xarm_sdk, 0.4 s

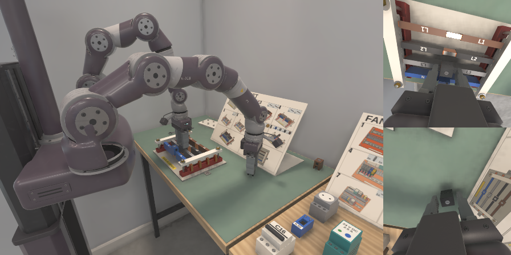R 575 -99 893, 0 0 -100, 79 62 0, 46. L 372 138 942, 0 0 -100, 17 -99 0, 42. Base. Camera 116 -666 1361, 33 87 -38, 93 -38 -6
right.set_servo_cartesian([575.1, -99.2, 892.9, 179.9, -0.1, 128.0])
right.set_gripper_position(415)
left.set_servo_cartesian([372.5, 138.4, 941.7, 179.8, 0.0, 9.9])
left.set_gripper_position(384)
base.move(0.0, 0.0, 0.0)

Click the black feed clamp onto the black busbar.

right.set_servo_cartesian([574.0, -99.3, 893.8, 179.9, -0.2, 128.0])
right.set_gripper_position(169)
left.set_servo_cartesian([365.5, 193.7, 978.2, 180.2, -0.1, 20.3])
base.move(-0.1, 0.1, 0.0)
